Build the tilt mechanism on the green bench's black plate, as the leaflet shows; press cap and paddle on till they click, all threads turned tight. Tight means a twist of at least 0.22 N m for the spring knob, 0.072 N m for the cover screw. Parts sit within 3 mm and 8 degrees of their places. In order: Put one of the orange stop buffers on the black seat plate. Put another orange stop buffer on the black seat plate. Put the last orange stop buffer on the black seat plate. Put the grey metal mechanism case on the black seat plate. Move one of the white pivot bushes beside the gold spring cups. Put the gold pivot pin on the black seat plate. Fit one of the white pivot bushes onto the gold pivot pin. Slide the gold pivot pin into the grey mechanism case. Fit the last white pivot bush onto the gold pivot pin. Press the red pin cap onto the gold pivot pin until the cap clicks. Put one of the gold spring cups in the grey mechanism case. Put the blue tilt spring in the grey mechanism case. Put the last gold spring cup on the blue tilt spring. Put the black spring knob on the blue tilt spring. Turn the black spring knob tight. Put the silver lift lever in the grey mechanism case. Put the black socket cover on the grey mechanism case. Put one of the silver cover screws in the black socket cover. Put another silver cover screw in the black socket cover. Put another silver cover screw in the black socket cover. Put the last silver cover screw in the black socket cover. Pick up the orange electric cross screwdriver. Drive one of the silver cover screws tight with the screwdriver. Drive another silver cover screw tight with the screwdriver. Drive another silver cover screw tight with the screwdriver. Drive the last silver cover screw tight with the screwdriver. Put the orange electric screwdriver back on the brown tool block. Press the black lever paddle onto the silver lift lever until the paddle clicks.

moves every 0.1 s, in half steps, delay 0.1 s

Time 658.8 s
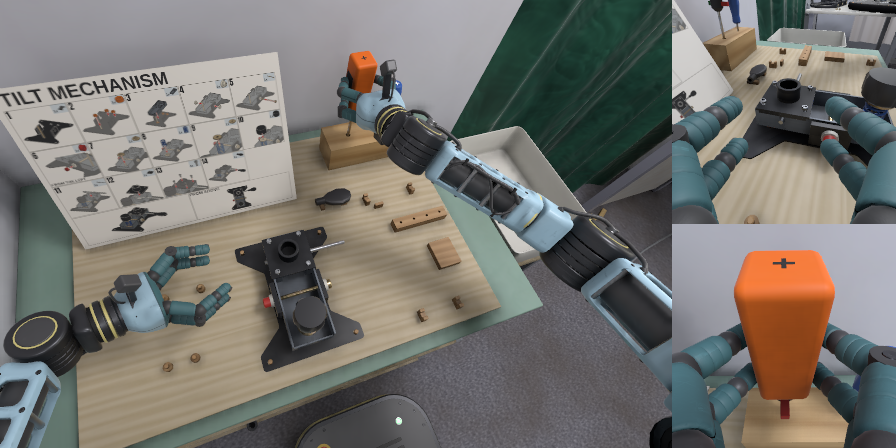C561 R523616389467533589594500535035t519474630i519526631m481526631r481474630e608613305 L465642300580522555557500418059t519538631i519462631m481463632r481538631e438605198

R503456497
R503476497
hold
hold
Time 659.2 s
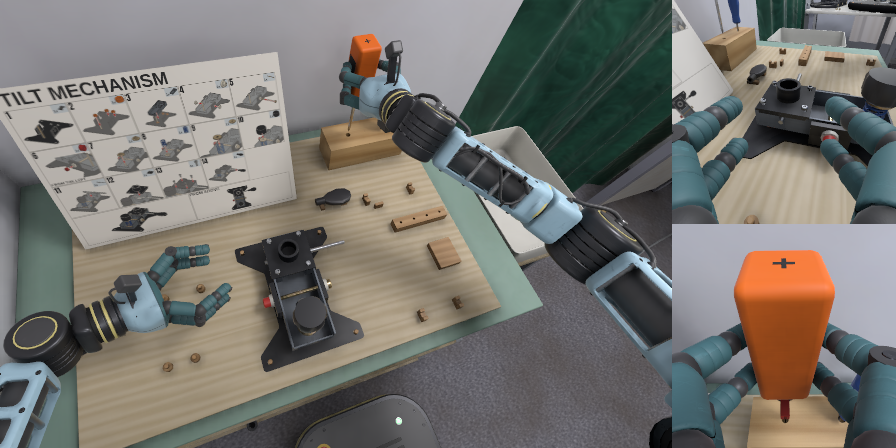C561 R523611389467533589594500535035t519474630i519526631m481526631r481474630e608611306 L465642300580522555557501418059t519538631i519462631m481463632r481538631e438605198

hold
R489496475500496500500
R475494449499492499500
R458492418499488499500
R448490397499484499500
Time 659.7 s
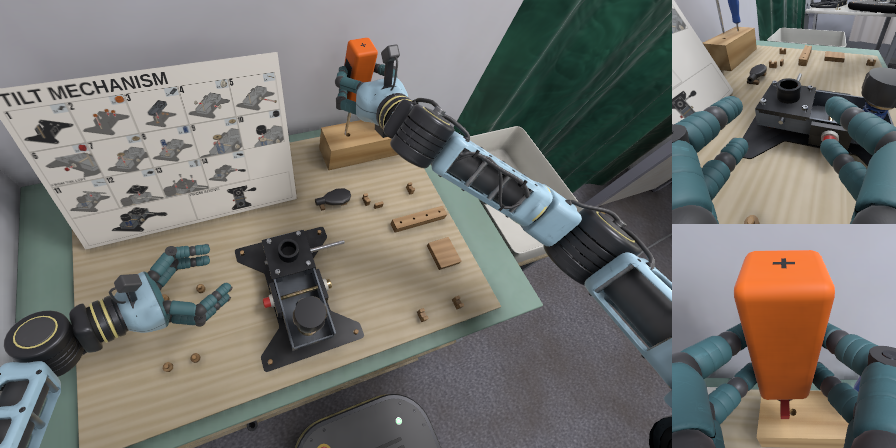C561 R519611382464533587592500538035t519474630i519526631m481526631r481474630e608612306 L465642300580522555557500418059t519538631i519462631m481463632r481538631e438605198

R439488385497482500500e483508494
R437488380497482500500e476506493
R437490380497482500500e470506493
R435492378499482499500e465508490
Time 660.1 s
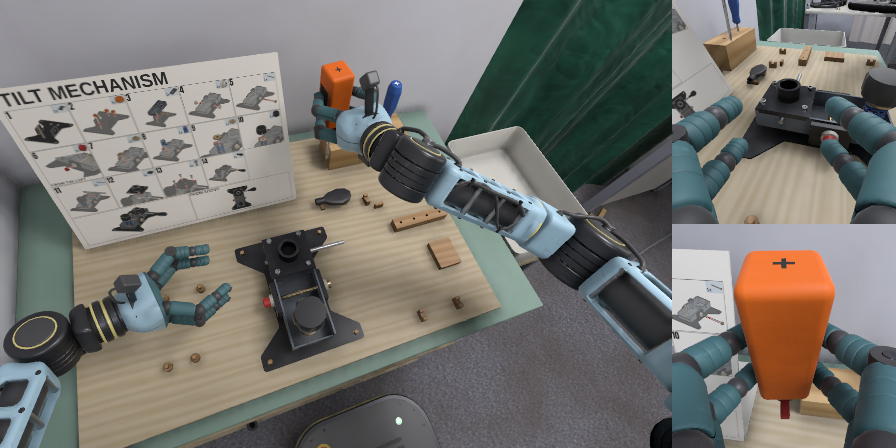C561 R508609361455535582588500548035t519474630i519526631m481526631r481474630e605614305 L465642299580522555557501418059t519538631i519462631m481463632r481538631e438605198

R435490378499482499500e458508489
R435488375500480500500e455506486
R437488377500480500500e451504484
R438492381501482501500t500522492i500465484m500464483r500535484e449504483
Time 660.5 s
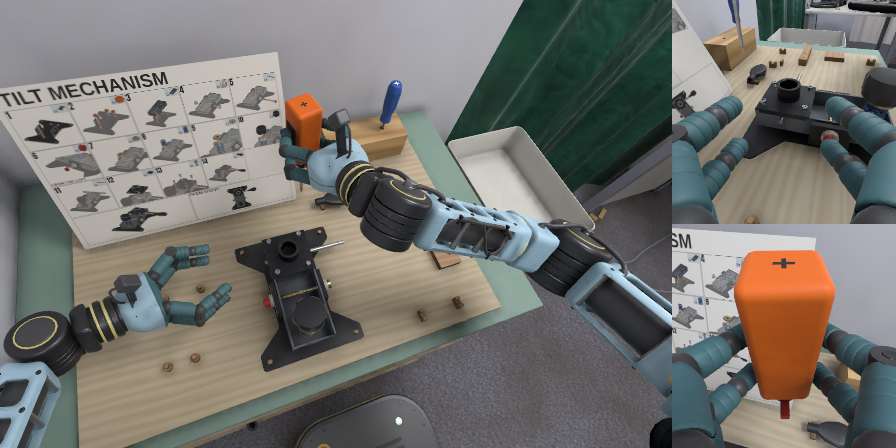C561 R496608340446535577582499558035t519474630i519526631m481526631r481474630e598615302 L465642299580522555557501418059t519538631i519462631m481463632r481538631e438605198

R442504391501484501500e452508480
R451520405501486501500e462514479
R469538438e482520482
R489548469499494501500e499522487
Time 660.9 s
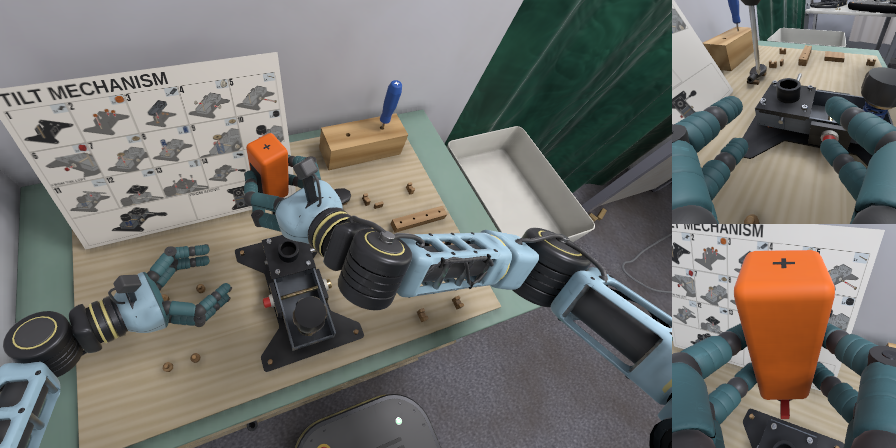C561 R487611323440534572577499564035t519474630i519526631m481526631r481474630e591617299 L465642299580522555557501418059t519538631i519462631m481463632r481538631e438605198

R500538492
R504518499
hold
hold
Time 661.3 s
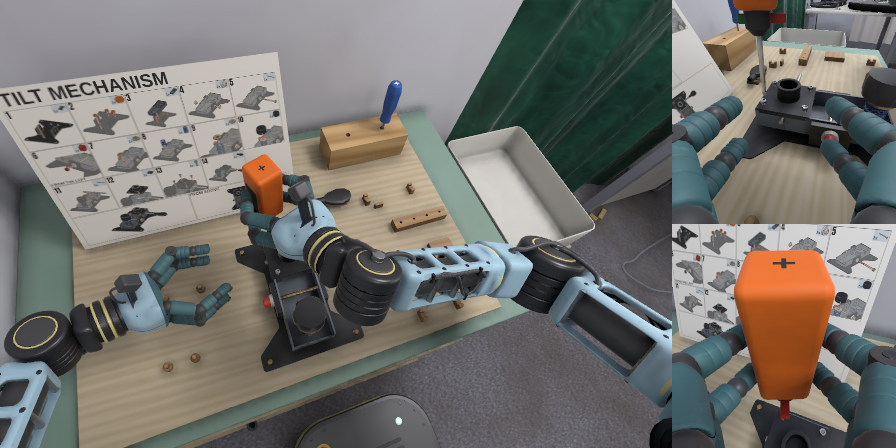C561 R486616322439534571576500565035t519474630i519526631m481526631r481474630e592620298 L465642299580522555557501418059t519538631i519462631m481463632r481538631e438605198

hold
R501502499
R500506500
R500510500
R500510500e497514489
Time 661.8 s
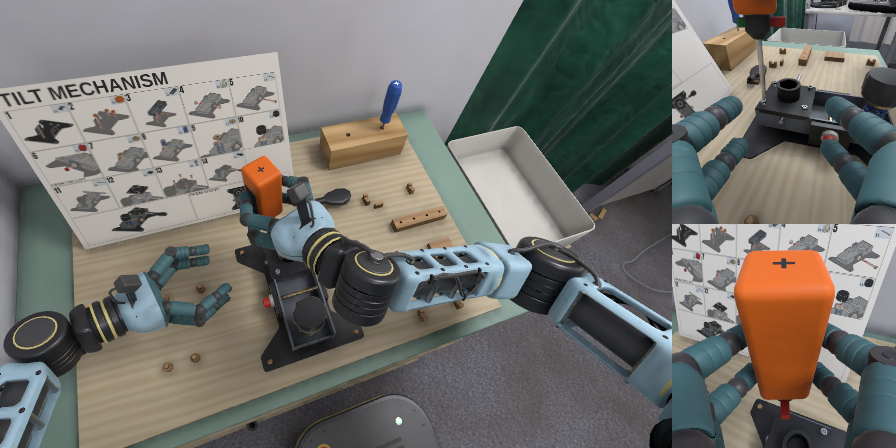C561 R486617322439534571576500565035t519474630i519526631m481526631r481474630e592620298 L465642299580522555557501418059t519538631i519462631m481463632r481538631e438605198

R501512499e499522484
R503512497e499522484
R504512499e500516489
hold
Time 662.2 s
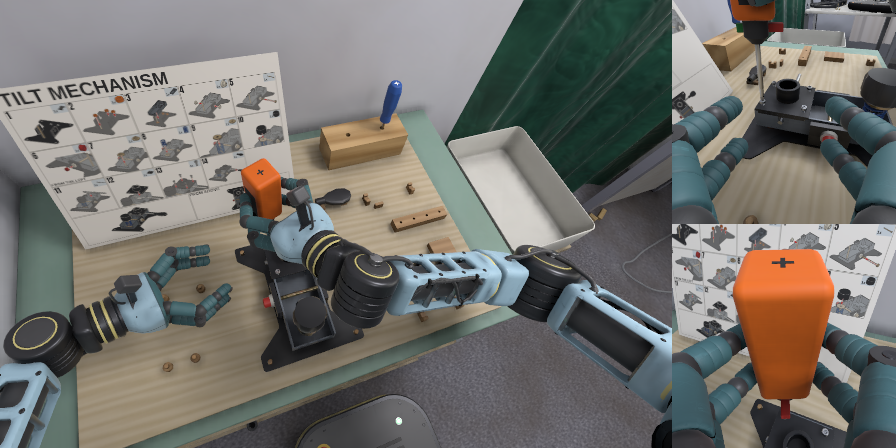C561 R486618322439533572576500565035t519474630i519526631m481526631r481475630e591623295 L465642299580522555557501418059t519538631i519462631m481463632r481538631e438605198

hold
R501512501
R501512501
hold
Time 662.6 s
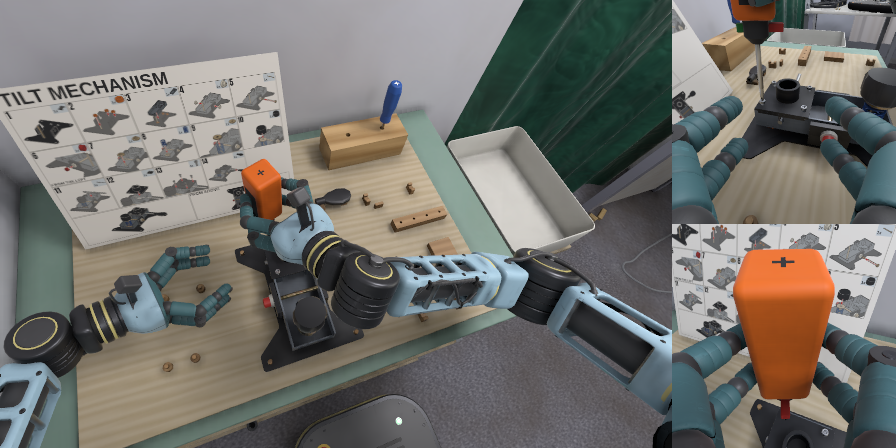C561 R486618322439533572576500565035t519474630i519526631m481526631r481475630e591623295 L465642299580522555557501418059t519538631i519462631m481463632r481538631e438605199

hold
R501512501
hold
hold
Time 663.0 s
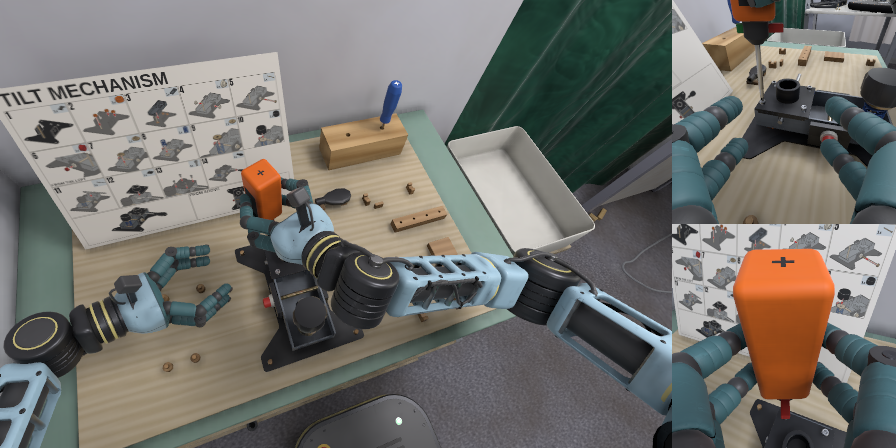C561 R486618322439533572576500565035t519474630i519526631m481526631r481475630e591624295 L465642299580522555557501418059t519538631i519462631m481463632r481538631e438605199

R503512500
hold
hold
hold
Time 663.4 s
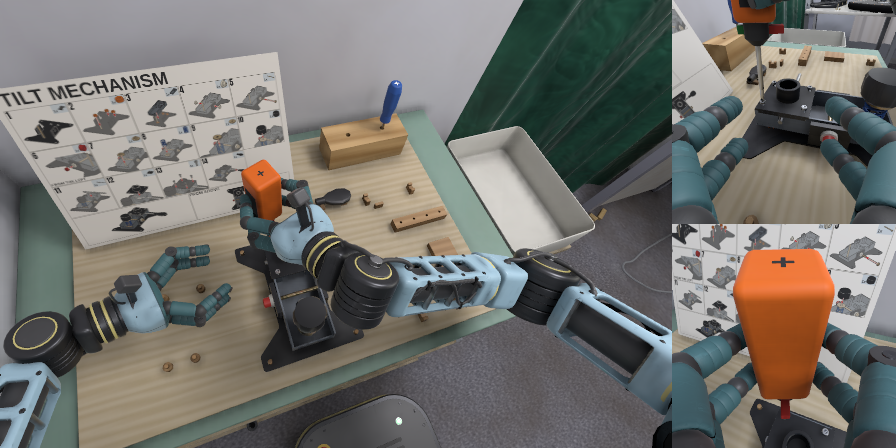C561 R486619322439533572576500565035t519474630i519526631m481526631r481475630e591624295 L465642299580522555557501418059t519538631i519462631m481463632r481538631e438605199

hold
R501510501
hold
hold
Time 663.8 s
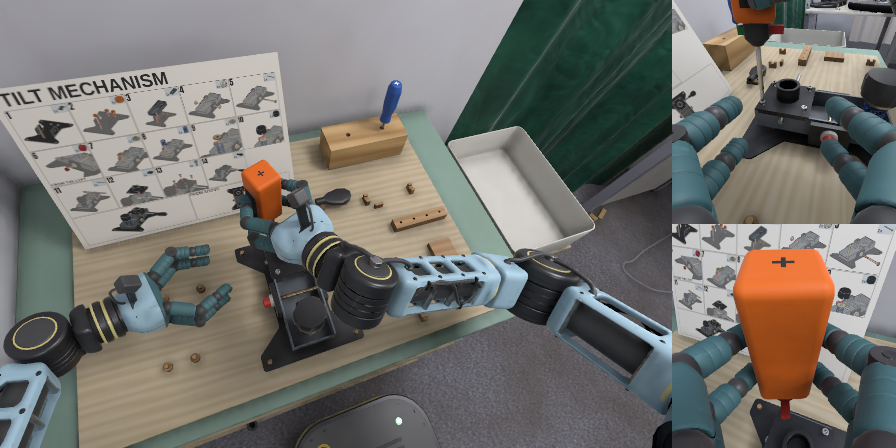C561 R486619322439533572576500565035t519474630i519526631m481526631r481475630e591624295 L465642299580522555557501418059t519538631i519462631m481463632r481538631e438605199

R503510500
hold
R503510500
hold
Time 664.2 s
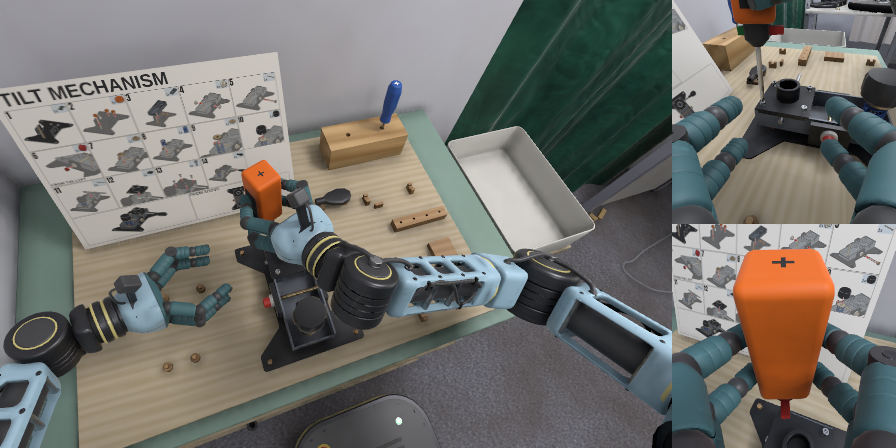C561 R486619322439533572576500565035t519474630i519526631m481526631r481475630e591624295 L465642299580522555557501418059t519538631i519462631m481463632r481538631e438605199

R501510501
hold
R503510500
R503510500
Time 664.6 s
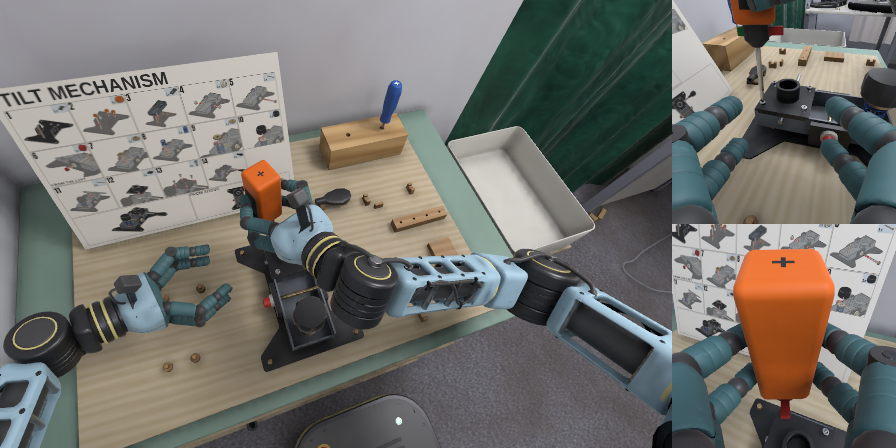C561 R486619322439533572576500565035t519474630i519526631m481526631r481475630e591624295 L465642299580522555557501418059t519538631i519462631m481463632r481538631e438605199

hold
hold
hold
hold
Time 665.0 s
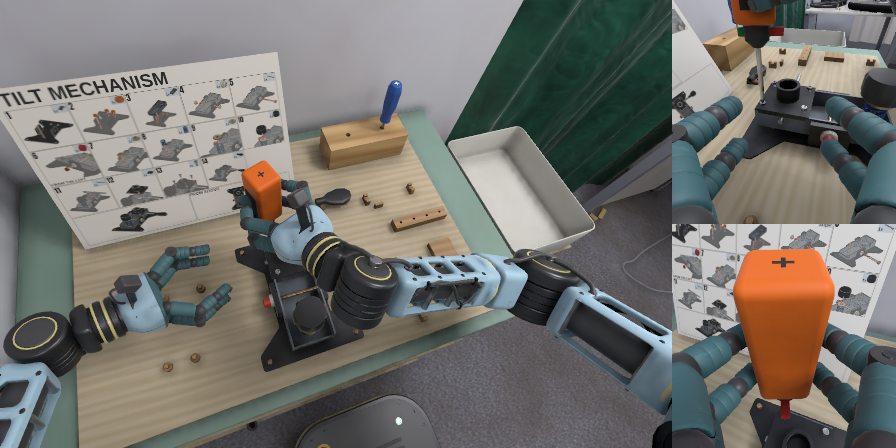C561 R486619322439533571576500565035t519474630i519526631m481526631r481475630e592624295 L465642299580522555557501418059t519538631i519462631m481463632r481538631e438605199

hold
hold
hold
hold
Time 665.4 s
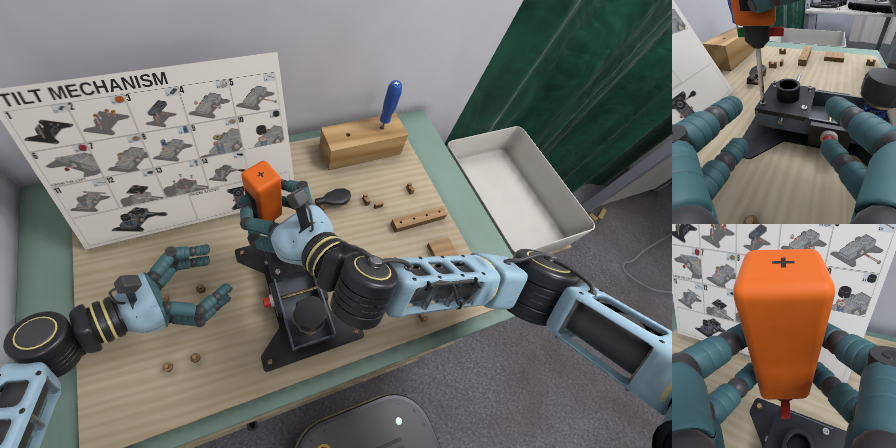C561 R486619322439534571576500565035t519474630i519526631m481526631r481475630e592624295 L465642299580522555557501418059t519538631i519462631m481463632r481538631e438605198

hold
hold
hold
hold
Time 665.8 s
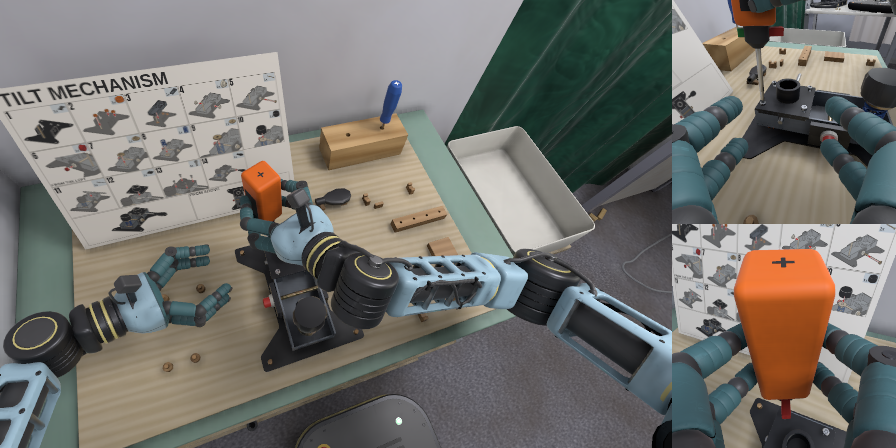C561 R486619322438533571575500566035t519474630i519526631m481526631r481475630e592624295 L465642299580522555557501418059t519538631i519462631m481463632r481538631e438605198

hold
Ri500464483m500462482r500534485
hold
hold
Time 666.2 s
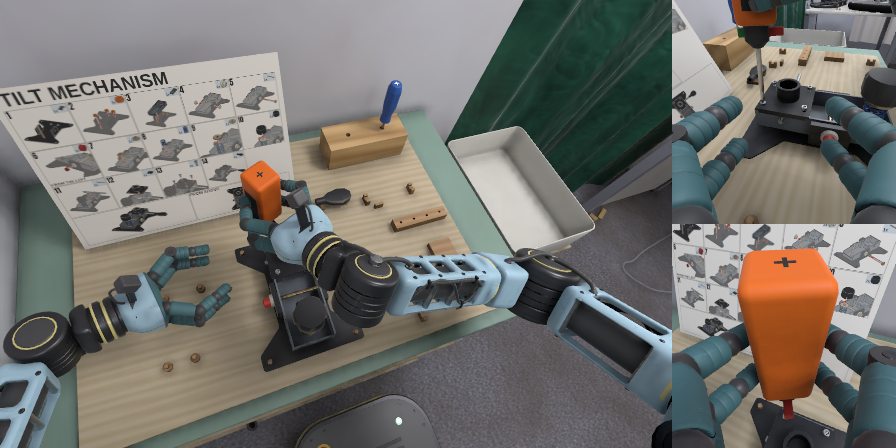C561 R485619322437533570574499567035t518475629i519526631m481527631r481476630e592624295 L465642299580522555557501418059t519538631i519462631m481463632r481538631e438605198

hold
hold
R504502501
R504498501t500521493i500463482m500461480r500532486
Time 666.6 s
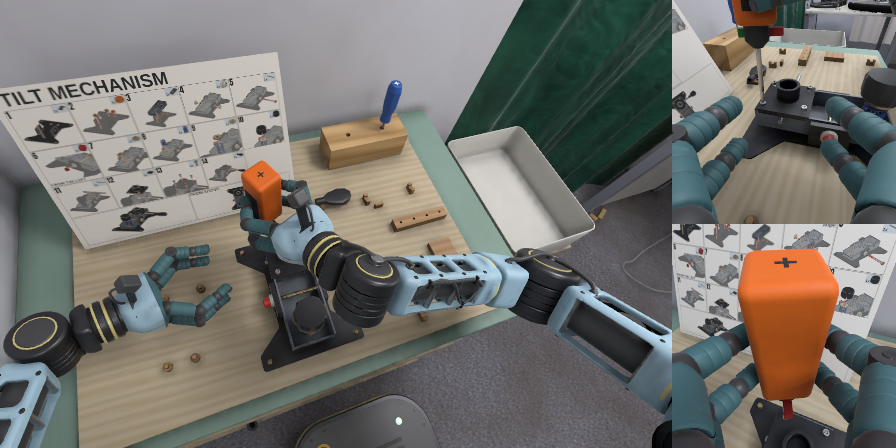C561 R486619322437534570575499567035t518475629i519526631m481527631r481476630e592624295 L465642299580522555557501418059t519538631i519462631m481463632r481538631e438605198

R504496501
R503496500500502500500
R504496501500490500500
R504496501500478500500
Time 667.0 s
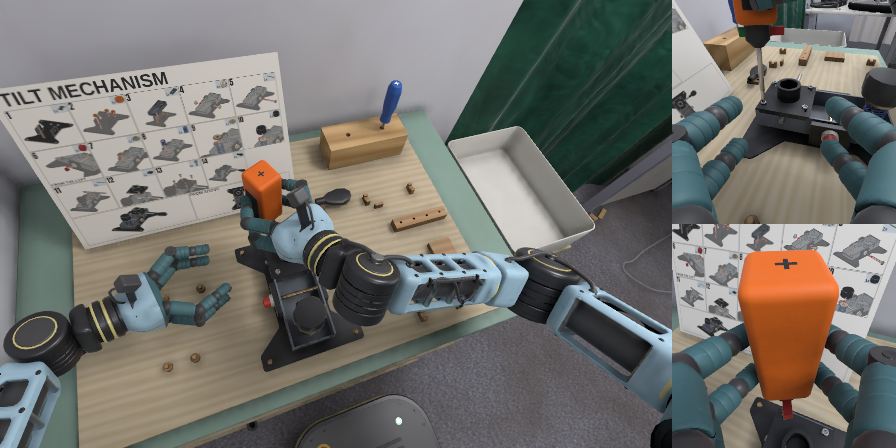C561 R486619322436534569573499568035t518475629i519526631m481527631r481475630e593624296 L465642299580522555557501418059t519538631i519462631m481463632r481538631e438605198

R506496500499480501500
R506494500r500534485
R504490499
R503486497
